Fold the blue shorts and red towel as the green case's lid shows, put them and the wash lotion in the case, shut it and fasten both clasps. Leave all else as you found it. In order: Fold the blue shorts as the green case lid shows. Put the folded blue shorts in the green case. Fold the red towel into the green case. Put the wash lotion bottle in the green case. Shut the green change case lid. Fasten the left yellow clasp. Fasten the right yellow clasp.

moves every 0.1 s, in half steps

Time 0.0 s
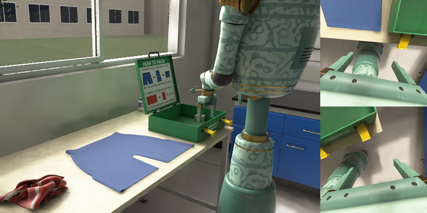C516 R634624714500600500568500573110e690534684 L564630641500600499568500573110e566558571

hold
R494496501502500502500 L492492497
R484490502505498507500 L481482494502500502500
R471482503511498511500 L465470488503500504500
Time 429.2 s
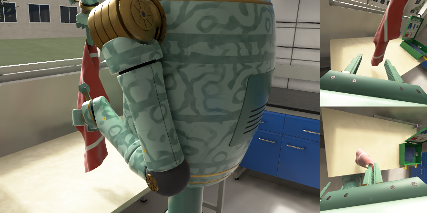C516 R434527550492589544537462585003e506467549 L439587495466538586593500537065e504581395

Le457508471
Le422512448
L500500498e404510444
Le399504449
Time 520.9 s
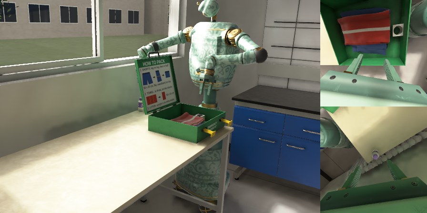C516 R472618822500600500418500442075e490558892 L575618734485598490580518557060e651551718

R484558514500498500500
R486558514
R491560511
R493560507
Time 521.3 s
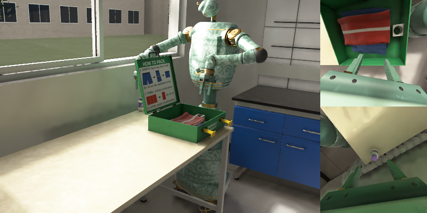C516 R469631824501600500419501441075e492564892 L575618734485598490580518557060e651551718

R496560503
R498558504
R498548504
R498534504
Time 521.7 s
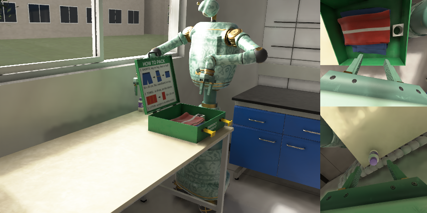C516 R468642825501600500419501442075e495569890 L575618734486598490580518557060e651551718

R498518502
hold
hold
hold
R502506500500500502497
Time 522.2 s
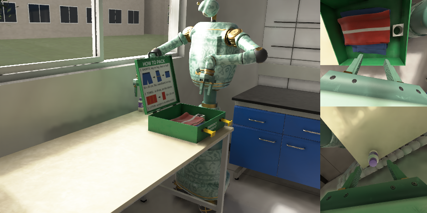C516 R468644825500600500419500442075e496570889 L575618734485598490580518557060e651551718

R502516500500500502493
R500528500
R500536500498500500496
R502540500
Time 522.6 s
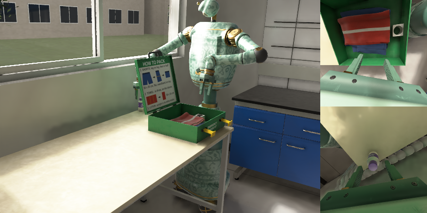C516 R468651825500600500419500441064e497573888 L575618734486598490580518557060e651551718

R502540502500500500495
R500540502
R500538500500500502497
R500532502
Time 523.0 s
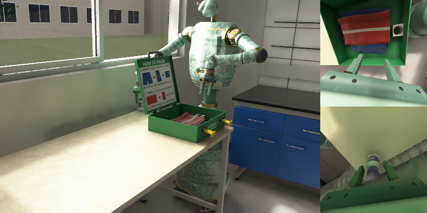C516 R468659825500600500419500441056e500576885 L575618734486598490580518557060e651551718

R502522502
R500510500
R500502500
hold
hold
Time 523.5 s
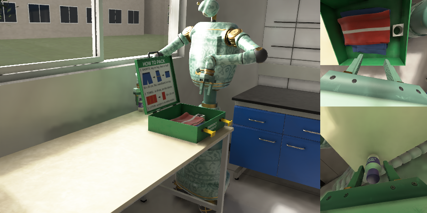C516 R468662825499600500419499441056e501577884 L575618734485598490580518557060e651551718

R502500500500500500490
hold
hold
hold
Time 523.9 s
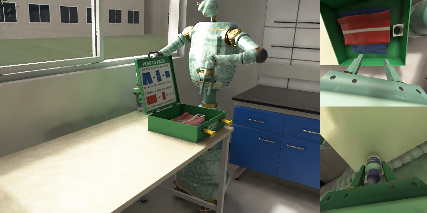C516 R468662825499600500419499441046e501577884 L575618734486598490580518557060e651551718

R500498500500500500492
hold
R500498500500500500490
hold
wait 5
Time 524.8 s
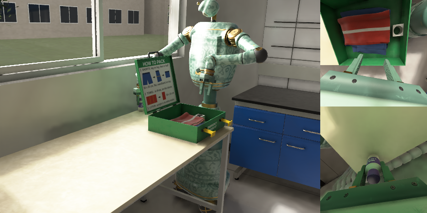C516 R468662825499600500419499441039e501577884 L575618734486598490580518557060e651551718

hold
R502486500
R502470500
R502454500
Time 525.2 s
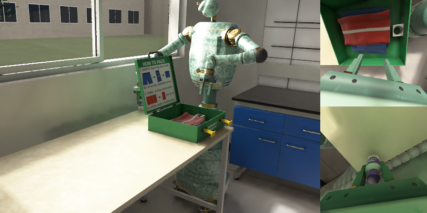C516 R468658825499600500419499441039e500576885 L575618734486598490580518557060e651551718

R504442499498502498500
R508438497
R510438497500500498500
R515438496
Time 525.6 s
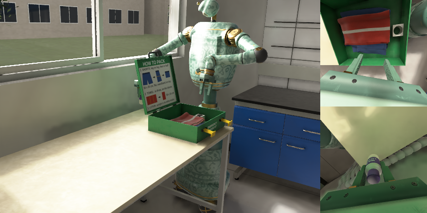C516 R470645824500600499419499442039e497572890 L575618734486598490580518557060e651551718

R519438494
R519440494
R519440494
R521440494
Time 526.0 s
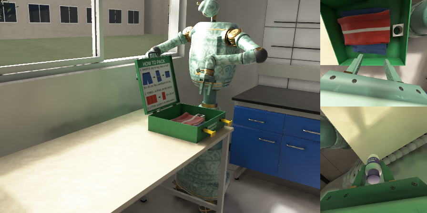C516 R474632823500600499419499442039e494567893 L575618734486598490580518557060e651551718

R519442494
R515452496
R513466496
R506480497
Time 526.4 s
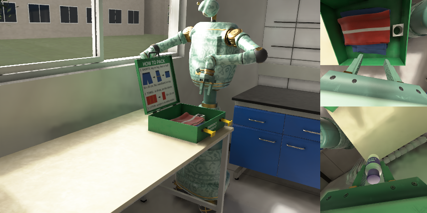C516 R477623822500600499419499442039e492563894 L575618734486598490580518557060e651551718

hold
hold
hold
hold
B497502496
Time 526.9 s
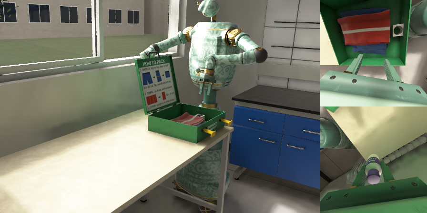C516 R477623822500600499419500442039e492562894 L575618734486598490580518557060e651551718

B492506488
R504498502 B486511478
B480516470
B475520463
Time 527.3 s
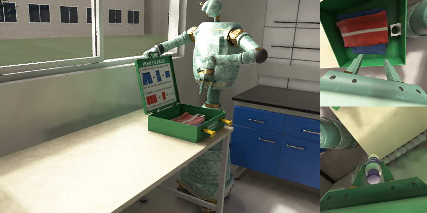C516 R484623831500600499415500448039e502562900 L576618736485598491584518551060e650551715

B471524456
B467527450
B465529446
B463531443
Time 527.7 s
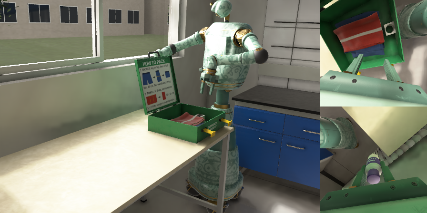C516 R502623847500600499408500461039e528562912 L578618740484598493591518538060e649551708

B462532442
B462532442
B463531443
B464529446
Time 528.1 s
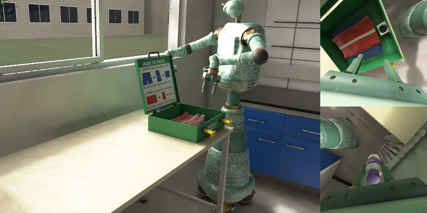C516 R525623862500600499403500478039e562562922 L582618743483598496596518522060e646551700

B467526451
B471523457
B476520463
B481516471
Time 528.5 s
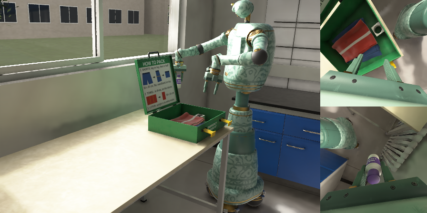C516 R543623871500600499401500490039e588562925 L585618745482598498598518510060e642551694

B486511479
B492506488
B496503496
B497503498
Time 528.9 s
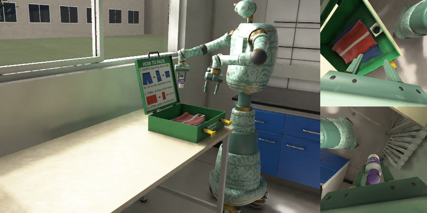C516 R547623872500600499400500493039e597562926 L586618746482598499598518507060e641551692

B494505495
B490509492
B486513489
B482516486
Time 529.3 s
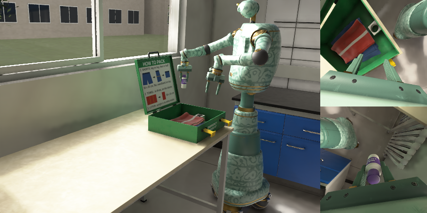C516 R554623871500600499400500496039e604562924 L588618744482598499598518504060e643551690

B479519483
B476522481
B473525479
B470527476
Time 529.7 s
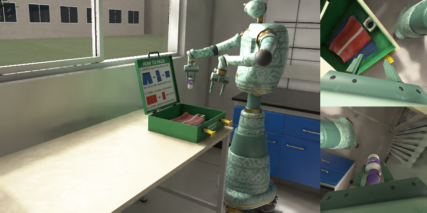C516 R566623869500600499400500501039e620562919 L594618740482598500598518499060e646551683

B468529474
B466531473
B465533472
B464534471
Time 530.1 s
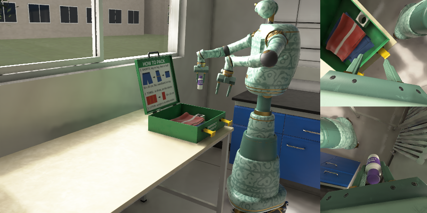C516 R587623864500600499400500510039e643562910 L604618733482598502598518490060e650551672

B463534471
B462535471
B462535470
B463534470
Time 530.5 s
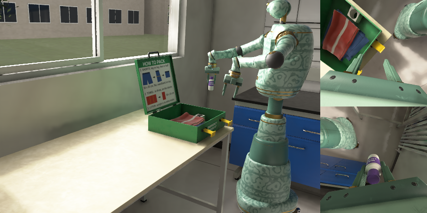C516 R608623857500600499402500519039e667562898 L613618725482598503597518482060e653551661

B465533472
B466532473
B467530474
B469528475
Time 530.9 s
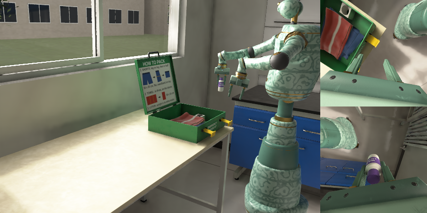C516 R626623849500600499404500526039e688562885 L620618717483598505595518474060e655551650

B472526477
B474524480
B477521482
B480518484
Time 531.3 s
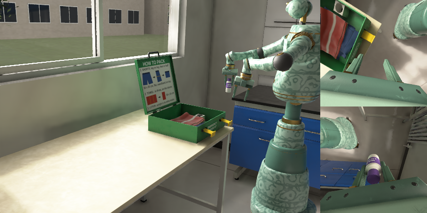C516 R638623843499600500405500531039e704562874 L625618711483598506593518469060e656551641

B484515487
B487511490
B491507493
B495504496
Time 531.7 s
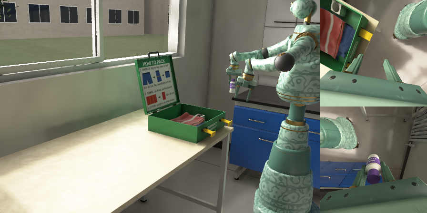C516 R645623839499600500406500534039e712562868 L627618708483598506592518466060e656551637

B499503499
B502508500
B505516500
B508525500
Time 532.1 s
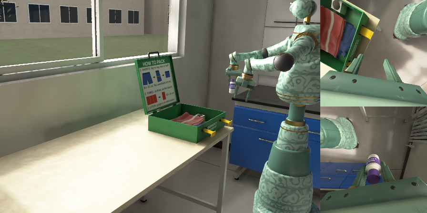C516 R642623836499600499406500535039e710562865 L625618705483598506592518466060e654551634

B511533500
B513541499
B515548499
B517555499
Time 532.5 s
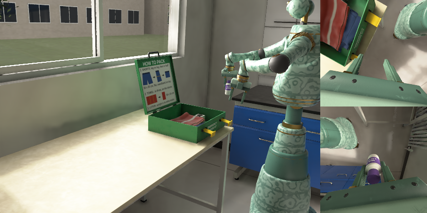C516 R630623821499600499406500535039e699562851 L613618690483598506592518466060e643551620

B519560499
B520563499
B520565500
B520565499
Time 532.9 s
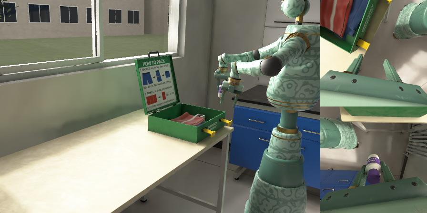C516 R613623798500600499406500535039e683562829 L595618667483598506592518466060e626551598

B521565499
B520563499
B519560499
B517556499
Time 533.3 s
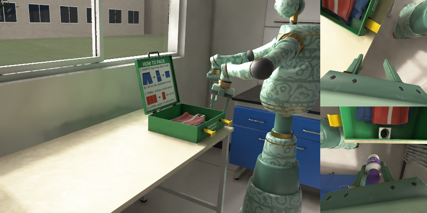C516 R596623776500600500406500535039e666562806 L578618645483598506592518465060e609551576

B515550500
B513543500
B512536499
B509528499
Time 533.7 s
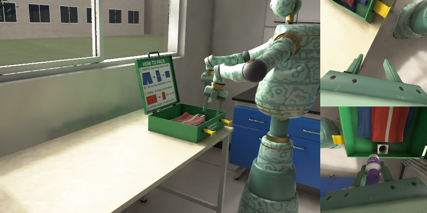C516 R585623762500600500407500535039e654562791 L567618631483598507592518465060e596551561

B506518500
B503509500
hold
hold
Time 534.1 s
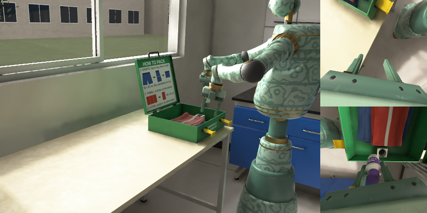C516 R583623759500600500407500535039e651562787 L565618628483598506592518465060e593551556

hold
hold
R496502501500504500500
R491508507500506500500
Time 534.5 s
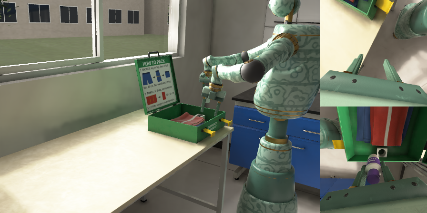C516 R582623760500600499407500537039e651563787 L564618628483598506592518465060e593551556

R487514510500510500500
R482518512500514500500
R480520514502514500500
R480520514502514500500
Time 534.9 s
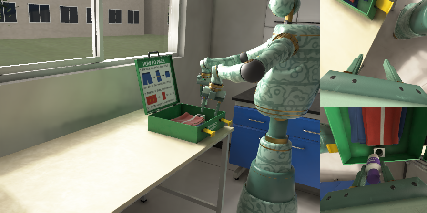C516 R579628762500600500411500546039e648564784 L565618628483598506592518465060e593551556

R480520512500514500500
R480520514500514500500
R482520512500514500500
R486522512502512500500
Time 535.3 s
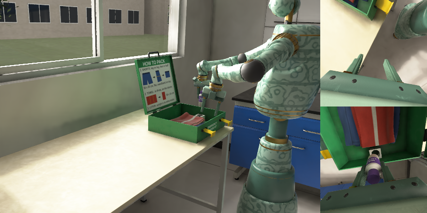C516 R575632765501600500416501555039e645566781 L565618628483598506592518465060e593551557

R493526509502508502500
R497528506500504502500
R500530504500504502500
R499530506500504500500
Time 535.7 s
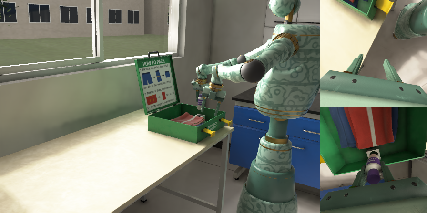C516 R574639766500600500419500558039e644568779 L565618628483598506592518465060e593551556

R501532504
R502530502
R502524502
R502516502
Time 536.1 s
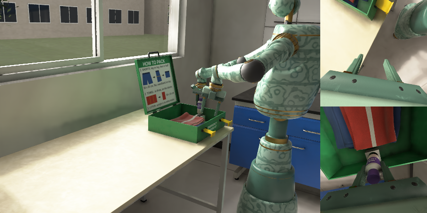C516 R574645767500600500419500558039e643571776 L565618628483598506592518465060e593551556

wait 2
R500498500
hold
R500500500
R500504500
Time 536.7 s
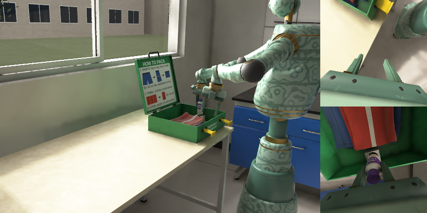C516 R574646767500600500419500558039e643571776 L565618628483598506592518465060e593551556

R502508498
R502508498
R500508500
R500510500
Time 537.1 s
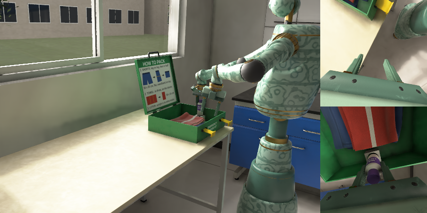C516 R574648767500600500419500558039e643572775 L565618628483598506592518465060e593551556

R500510500
R502510500
R502510500
R502510500
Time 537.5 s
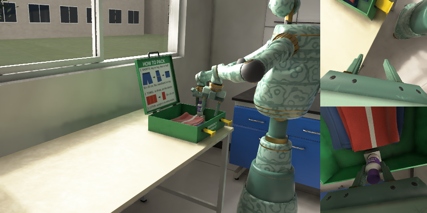C516 R574651767500600500419500558039e643573774 L565618628483598506592518465060e593551556

R500510500
R500510500
R500510500
R500510500
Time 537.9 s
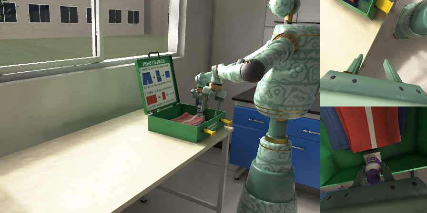C516 R574653767500600500419500558039e642574772 L565618628483598506592518465060e593551556

R500508500
R500508500502500502500
R502510500
R502510500
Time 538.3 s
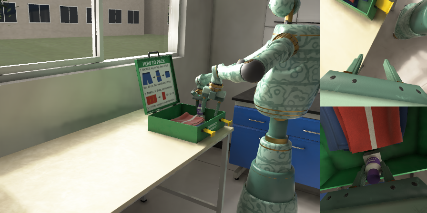C516 R574655767499600500419499558039e642575771 L565618628483598506592518465060e593551556

R500510502
R500510500
R500510500
R502510500
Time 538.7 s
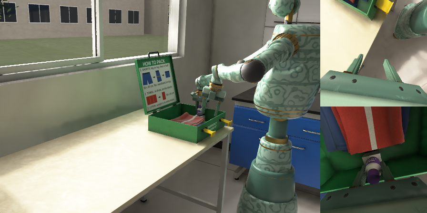C516 R574658767499600500419499558039e642576770 L565618628483598506592518465060e593551556

R502510502
R500510502
R500510502
R500510502
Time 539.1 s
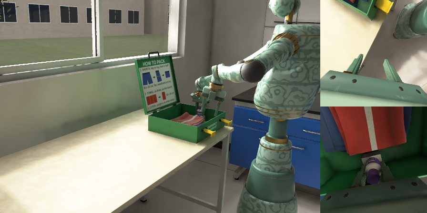C516 R574660767500600500419500558039e641576769 L565618628483598506592518465060e593551556

R500500500
hold
hold
hold
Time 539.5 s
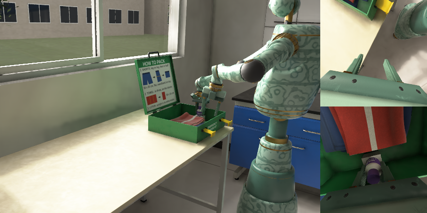C516 R574660767500600500419499558039e641576769 L565618628483598506592518465060e593551557

hold
hold
R502500500500500500510
R502500500500500500507
hold
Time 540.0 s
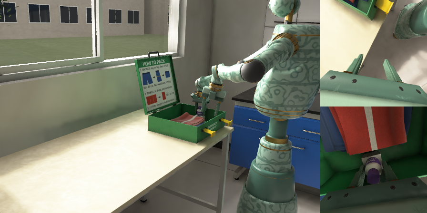C516 R574660767500600500419499558046e641576769 L565618628483598506592518465060e593551556

R500498500
R500498500500500500510
hold
hold
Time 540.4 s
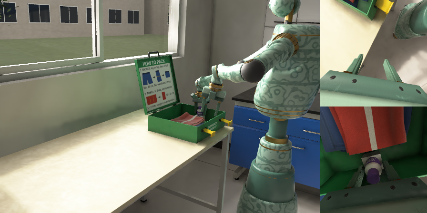C516 R574660767500600500419499558056e641576769 L565618628483598506592518465060e593551556

hold
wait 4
R500486500
R500470500
R500452500
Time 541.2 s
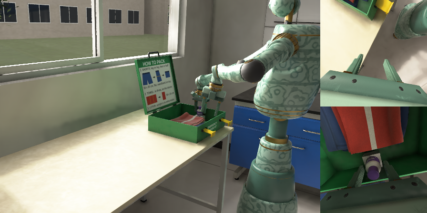C516 R574657767499600501419499558056e642575770 L565618628483598506592518465060e593551556

R500442500
R500436500
R498434498
R498434500
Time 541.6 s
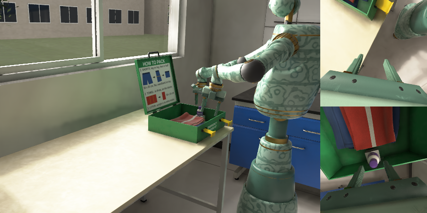C516 R573642767499600501419499558056e644571776 L565618628483598506592518465060e593551556

R498434502500502500500
R498434502501502504500
R496434501503500506500
R496434501503498504500
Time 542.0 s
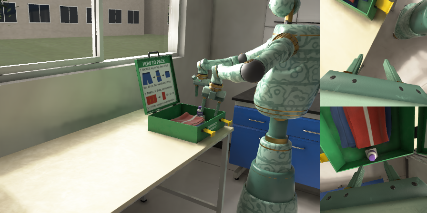C516 R573628767496600502419495559056e646566781 L565618628483598506592518465060e593551556

R496436501503500504500
R496448503503500504500
R498464502504500502500
R500482500
